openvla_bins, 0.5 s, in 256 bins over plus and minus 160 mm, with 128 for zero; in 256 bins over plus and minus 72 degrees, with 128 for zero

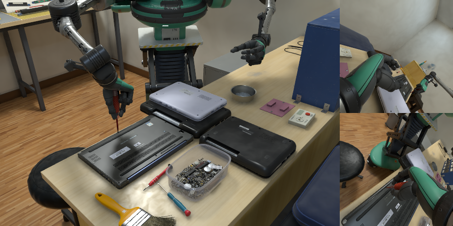R -168 2 968, 2 93 36, 35 -35 87, 10, tips 16 33 124, 24 59 125, 6 56 125, -10 43 56, -22 42 51. L 247 -215 1085, -89 27 -38, -46 -42 78, 42, tips 15 -18 124, 23 -75 126, 6 -75 125, -10 -40 66, -21 -39 60. Base. Camera 584, -2 -86 -51

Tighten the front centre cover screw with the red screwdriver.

127 128 128 128 129 129 2 128 128 128 128 128 128 128 128 128 128 128 128 128 128 128 128 128 128 128 128 128 112 128 128 128 128 128 128 128 128 128 128 128 128 128 128 128 128 128 128
